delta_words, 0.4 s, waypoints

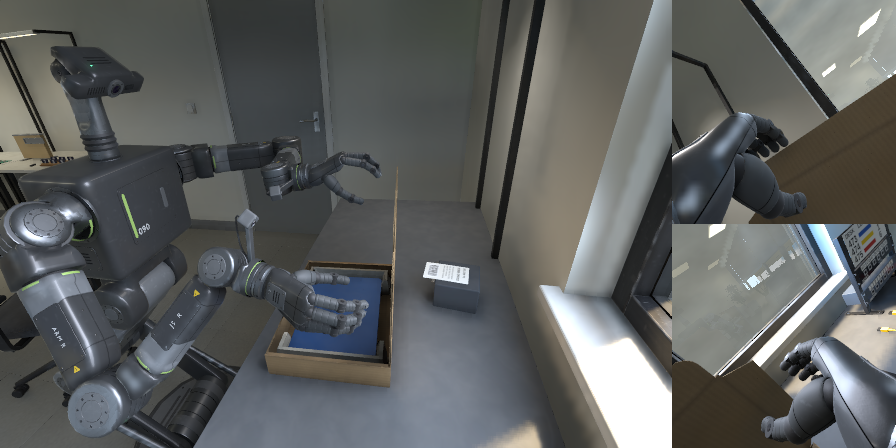R 0 346 430, 91 29 29, 31 -2 -95, 62, tips 15 8 124, 21 86 125, 4 86 125, -12 86 121, -27 86 110. L 53 262 704, 84 53 -16, -52 85 9, 62, tips 15 -8 125, 21 -85 125, 4 -86 125, -13 -86 122, -27 -88 109. Base. Camera 611, -3 45 89, 100 7 0

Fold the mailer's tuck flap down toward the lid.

R right 19 up 15 near 15 tipaway 3 cw 6 tipright 6 open 1t500500500i500500500m500501500r500500500l499503499 L right 15 up 13 near 11 tipnear 1 tipright 7 open 1t500501500i500500500m500500500r500500500l500499500 B500500500
